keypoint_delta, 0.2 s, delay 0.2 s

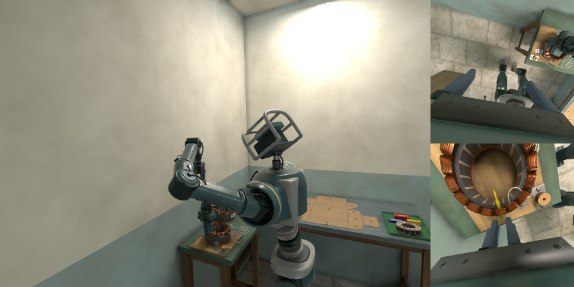R -80 683 1345, -1 100 0, 76 0 -65, 17. L -106 324 1049, 0 100 0, 49 0 87, 110. Base. Camera 791, -1 11 99, 100 5 0

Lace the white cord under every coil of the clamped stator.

R531496536500500500500500500 L500500500
